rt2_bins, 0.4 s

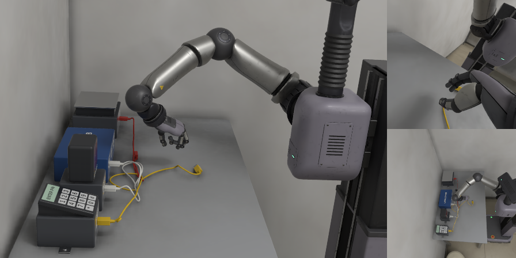R 430 -147 75, 2 -43 -90, -100 0 -3, 25, tips 13 21 105, 20 58 106, 5 58 106, -8 34 55. Base. Camera 495 1254 649, -8 -93 -35, -100 6 6

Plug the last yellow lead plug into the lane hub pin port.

0 176 108 126 154 134 145 177 128 128 128 128 128 128 128 128 128 128 128 128 128 128 128
